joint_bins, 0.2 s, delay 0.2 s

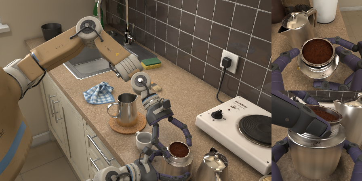R joints 61 -8 -67 62 0 -27 141, 609 159 43, 75 63 -21, 64 -77 0, 91, tips 0 -55 146, 0 53 147. L joints -54 146 40 91 -4 8 -155, 609 168 102, 61 -57 -56, -70 -72 -2, 69, tips 0 44 146, 0 -42 147. Torso joints 422. Camera 604 -466 699, -17 83 -53, 98 20 1

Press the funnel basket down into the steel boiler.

128 128 128 128 128 128 128 154 128 128 128 128 128 128 130 127 128 129 127 129 128 156 128 128 128 128 128 128 128
